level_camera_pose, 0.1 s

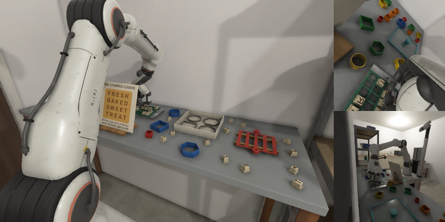R -139 339 862, 21 98 3, -86 17 48, 0, tips 24 51 155, 26 80 157, 9 64 89, -15 61 80, -31 59 72. Base. Camera 1189, -1 39 92, 100 2 0
R465585466521598503414517548000t500500500i500500500m500500500r500500500l500500500 B500500500

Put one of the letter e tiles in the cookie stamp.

R466585466514599502413511547000t501507497i501492496l501500500
